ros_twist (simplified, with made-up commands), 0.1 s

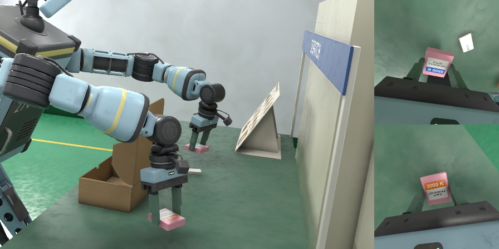R 620 -304 75, 15 -10 -98, -57 -82 0, 58. L 604 306 79, -18 10 -98, -46 -89 -1, 58. Base. Camera 798 -1293 552, -14 96 -24, 98 17 9

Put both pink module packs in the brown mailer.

right_twist: {linear: {x: -0.253, y: -0.002, z: 0.118}, angular: {x: 0.01, y: 0.08, z: 0.15}}
right_gripper: {position: 0.055}
left_twist: {linear: {x: -0.165, y: -0.163, z: 0.152}, angular: {x: -0.02, y: -0.17, z: 0.20}}
left_gripper: {position: 0.055}
cmd_vel: {linear: {x: 0.000, y: 0.000}, angular: {z: 0.00}}
